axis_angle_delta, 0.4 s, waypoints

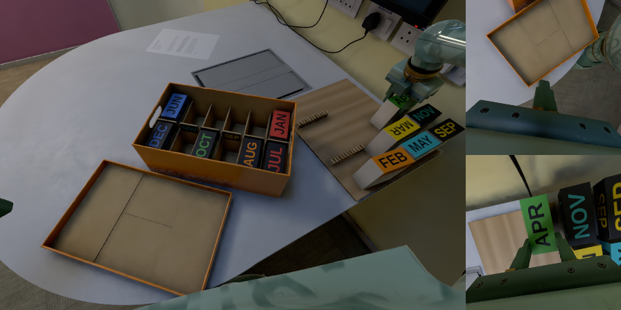R 521 -584 102, 8 -25 -97, -96 -28 0, 45. L 339 325 224, -8 -24 -97, -95 -27 14, 0. Base. Head -11 57. Camera 162 -14 544, 53 -11 -84, -20 -98 0

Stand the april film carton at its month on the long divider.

right position: -1.5 8.4 13.7; rotation: -0.01 -0.09 1.00 2.1; gripper: 4.2
left position: 0.0 0.0 0.0
base: 0.0 0.0 0.0
